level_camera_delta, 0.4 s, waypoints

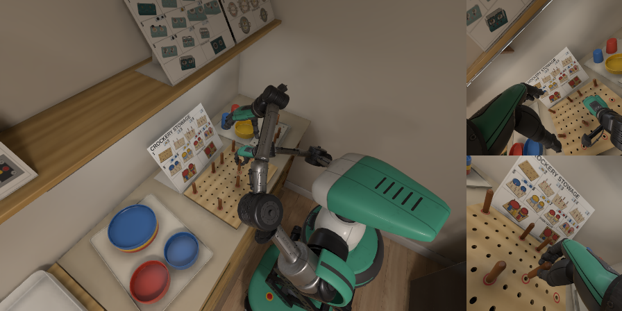R 71 907 735, -13 99 9, -83 -16 53, 8, tips 15 39 125, 22 61 126, 2 63 126, -10 40 66, -22 39 60. L 60 569 625, 0 100 0, 83 0 -55, 96, tips 15 12 123, 21 -106 124, 4 -106 125, -13 -107 122, -28 -104 102. Base. Camera 1895, 3 75 66, 100 -4 0

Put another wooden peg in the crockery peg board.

R501506497498500497492t499515495i499495498m501491496r500500500l500500500 L500499499500500500500 B500500500
